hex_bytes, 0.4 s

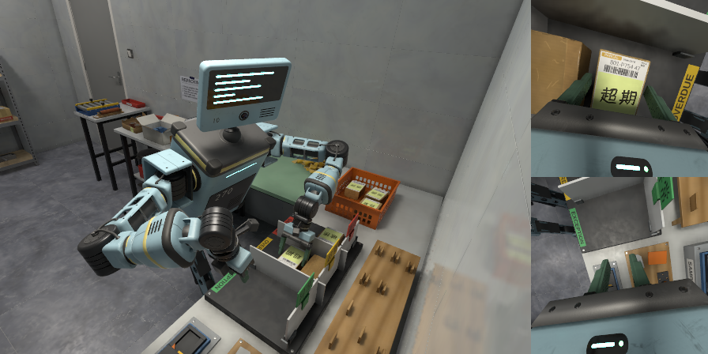R -47 595 551, 20 94 28, 81 0 -58, 34. L 136 805 838, -20 94 -28, -82 -1 58, 92. Base. Camera 885, 2 48 88, 100 -4 0

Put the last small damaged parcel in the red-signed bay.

800800800800800800B128327D343186F7FA6F2066800800800
